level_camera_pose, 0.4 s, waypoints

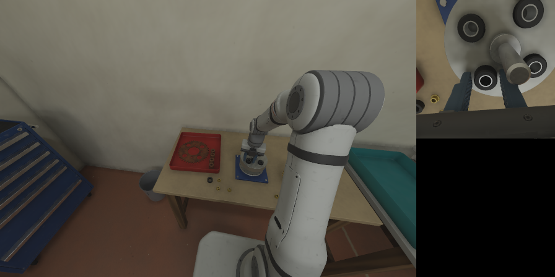R 221 586 479, 0 100 1, 95 0 -31, 36. Base. Head 10 42. Camera 703, 0 67 74, 100 0 0
R555647370500600501595500469036 B500500500 E500500

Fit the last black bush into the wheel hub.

R555643370 E499500
